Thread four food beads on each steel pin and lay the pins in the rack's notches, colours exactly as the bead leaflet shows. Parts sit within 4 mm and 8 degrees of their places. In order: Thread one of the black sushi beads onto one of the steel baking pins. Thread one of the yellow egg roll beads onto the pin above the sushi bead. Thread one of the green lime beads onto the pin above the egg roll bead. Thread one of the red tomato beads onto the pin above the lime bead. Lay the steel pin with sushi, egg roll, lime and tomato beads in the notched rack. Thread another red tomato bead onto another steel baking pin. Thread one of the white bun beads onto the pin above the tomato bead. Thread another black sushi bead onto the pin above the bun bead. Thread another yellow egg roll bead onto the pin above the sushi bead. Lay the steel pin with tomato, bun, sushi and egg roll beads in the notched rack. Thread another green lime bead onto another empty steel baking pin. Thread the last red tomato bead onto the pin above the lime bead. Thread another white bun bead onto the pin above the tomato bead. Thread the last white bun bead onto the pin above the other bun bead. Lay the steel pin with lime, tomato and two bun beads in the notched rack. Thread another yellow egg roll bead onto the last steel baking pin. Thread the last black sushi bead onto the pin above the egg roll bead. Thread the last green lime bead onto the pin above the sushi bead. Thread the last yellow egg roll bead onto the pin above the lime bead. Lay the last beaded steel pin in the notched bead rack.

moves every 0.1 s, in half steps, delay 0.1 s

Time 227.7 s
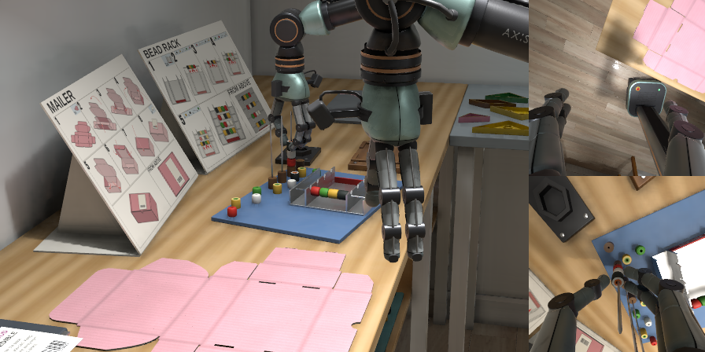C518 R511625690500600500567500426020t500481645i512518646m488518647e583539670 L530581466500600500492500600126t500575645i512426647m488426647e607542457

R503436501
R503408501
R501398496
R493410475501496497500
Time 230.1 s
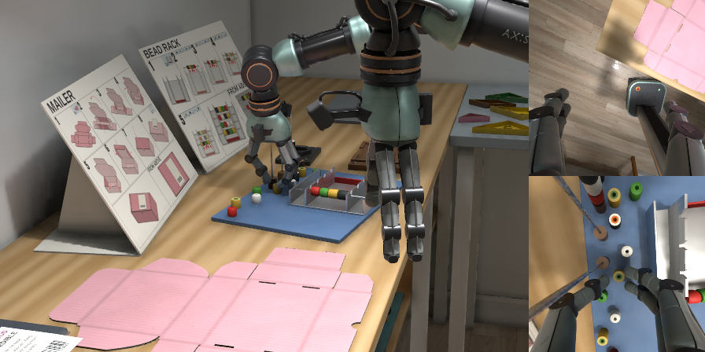C518 R502637663510598518588500452017t500482645i512517646m488517647e569548644 L530581466500600500492500600126t500575645i512426647m488426647e607542457

R503510503t500505500i500495500m500494500
Rt500505500i500495500m500494500
Rt500499500i500495500
R501496502t500502499i500498499m500498499
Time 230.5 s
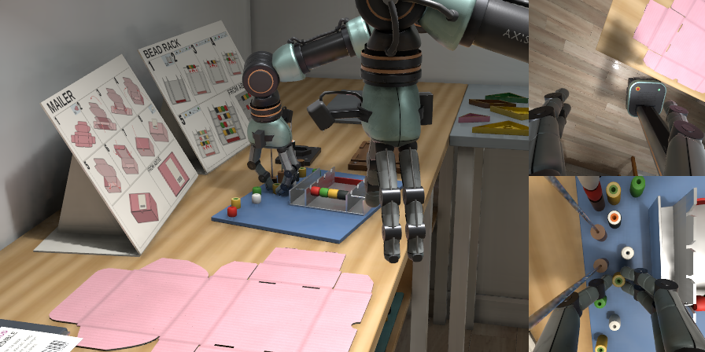C518 R503639664510598518588500452009t500486646i512513647m488513647e568548643 L530581466500600500492500600126t500575645i512426647m488426647e607542457

R497472499t500506497i500497498m500496498
R496444493500502500500t500511496i500496498m500495497
R496418489500508500500t500508497m500496498
R498402488500514500500t500508497i500495498m500494497
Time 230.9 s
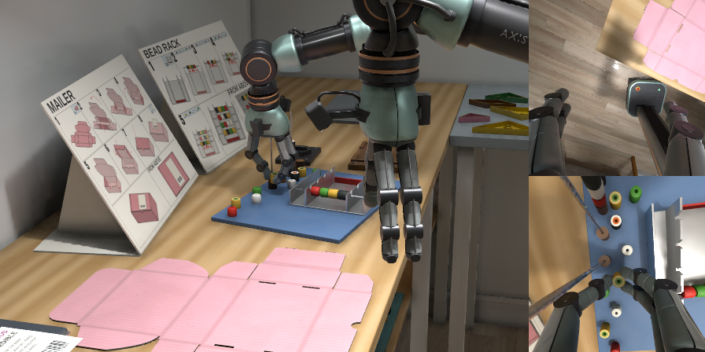C518 R501631663510598518587500451008t500487645i512512646m488512647e571548644 L530581466501600500492500600126t500575645i512426647m488426647e607542457

R498396494499516498500
R501396504499518498500
R505400520499518498500
R512408536499518498500
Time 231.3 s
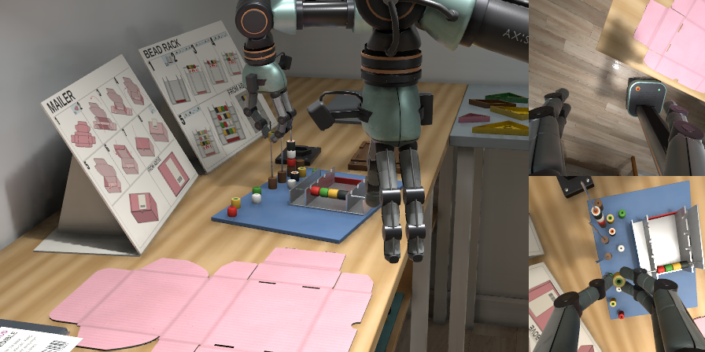C518 R501612662511598517582500442007t500487645i512512646m488512646e574548650 L530581466500600500492500600126t500575645i512426647m488426647e607542457

R519418555500516500500
R524432570500516500500
R528452583499518498500
R527470586497516499500t500506497i500496498m500495498
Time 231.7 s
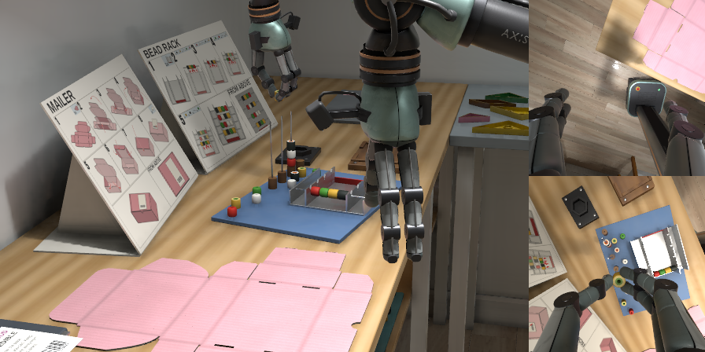C518 R505593675514598515573500431007t500487645i512512646m488512646e576541664 L530581466500600500492500600126t500575645i512426647m488426647e607542457

R522482571500512500500t500505498i500497499m500496499
R515490550500508500500
R508496525
R504498507500502500500
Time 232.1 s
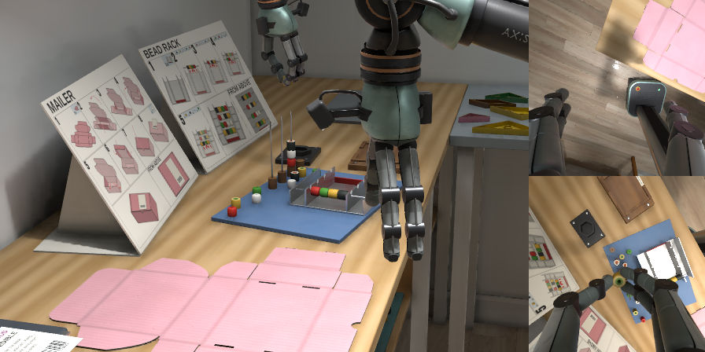C518 R509590689516598513567499426008t500487645i512512646m488513647e579533676 L530581466500600500492500600126t500575645i512426647m488426647e607542457

hold
hold
hold
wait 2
R504500499
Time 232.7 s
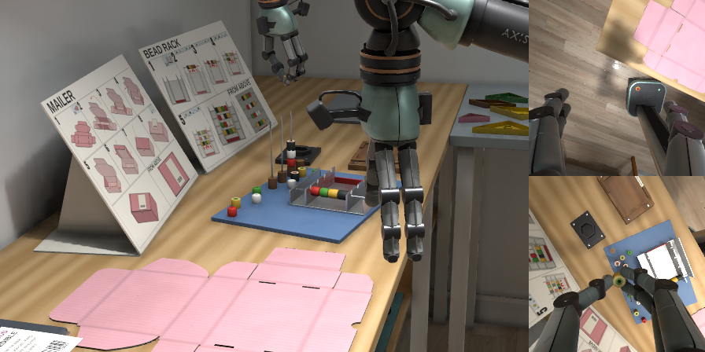C518 R509590689516598513566500425008t500487645i512512646m488513647e580532677 L530581466500600500492500600126t500575645i512426647m488426647e607542457

hold
hold
hold
R506526504498500501500
R507554508494500502500
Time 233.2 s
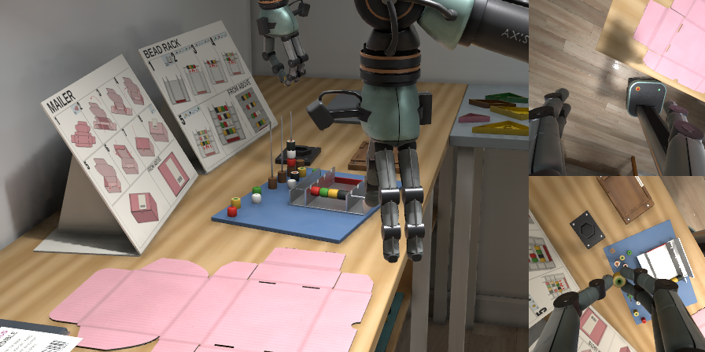C518 R509590689516598513567500425008t500487645i512512646m488513647e580532677 L530581466500600500492500600126t500575645i512426647m488426647e607542457

R509558508494500502500
R506544504496500501500
R503530503t500504498i500496498m500495498
R503518501
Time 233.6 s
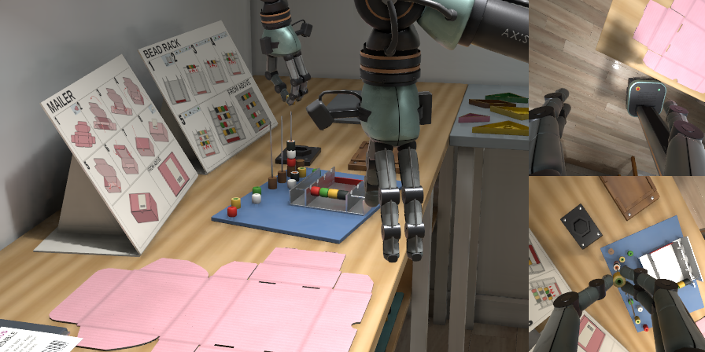C518 R510601690515598510566497425008t500487645i512512646m488513647e580535674 L530581466500600500492500600126t500575645i512426647m488426647e607542457

R504514499
R501520497
R502540499
R502558499t500504499i500498499m500497499
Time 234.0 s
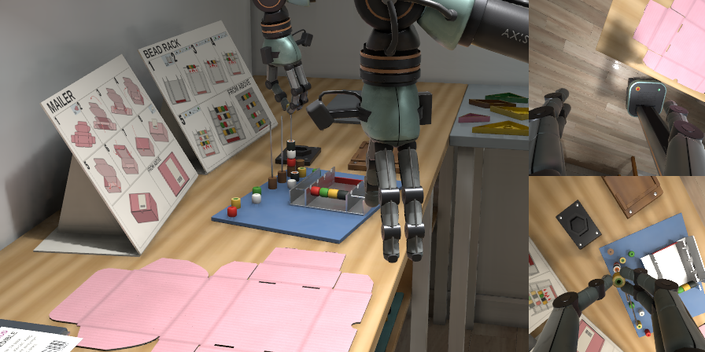C518 R510606690515598510567497425008t500487645i512512646m488512646e580536672 L530581466500600500492500600126t500575645i512426647m488426647e607542457

R502562499t500501500i500499500m500499500
R500548500t500499500i500501500m500501500
R502526499t500498500i500502500m500502500
Rt500497500i500504500m500504500
